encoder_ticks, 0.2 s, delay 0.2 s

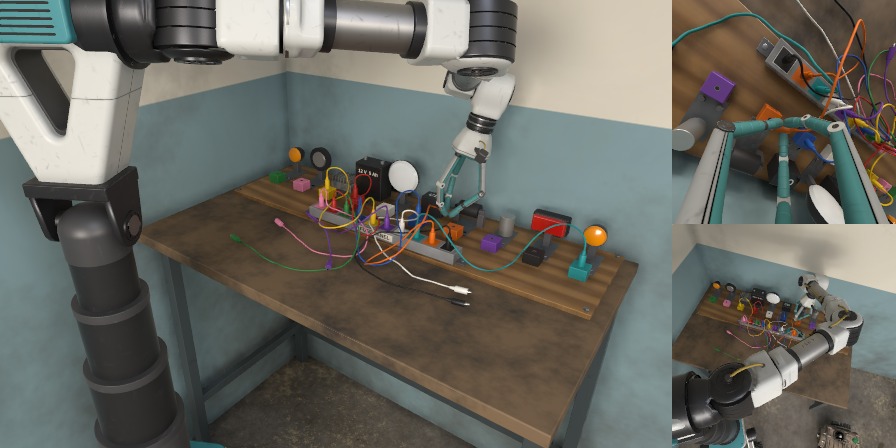R joints 75 76 -97 79 105 -70 -69, 461 -584 78, -3 24 -97, 40 89 21, 8, tips 0 -8 198, 6 2 198, -14 7 200. Torso joints 457. Base. Camera -655 -488 608, 88 13 -46, 14 -99 -1
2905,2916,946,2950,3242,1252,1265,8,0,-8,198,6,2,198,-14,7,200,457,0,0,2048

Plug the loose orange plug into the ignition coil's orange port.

2911,2922,950,2959,3240,1242,1270,0,0,-4,196,-1,0,195,2,-1,194,457,0,0,2048
